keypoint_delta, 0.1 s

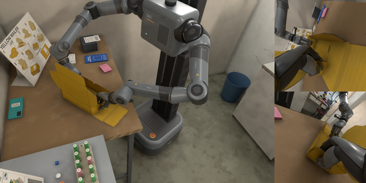R -337 896 917, -5 100 -8, 83 0 -56, 13, tips 17 34 123, 25 64 124, 6 64 124, -14 43 58. L -168 911 737, -47 86 -20, 54 10 -84, 0, tips 15 -41 121, 24 -55 125, 6 -54 124, -13 -53 121. Base. Camera 1743, 4 72 69, 100 -5 0

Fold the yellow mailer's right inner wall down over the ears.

R497502497512500493491500507t501507498i500497499m500497499r500499501 L500506498503500500503501499t504477489i499518492m500508496r500504499 B500500500
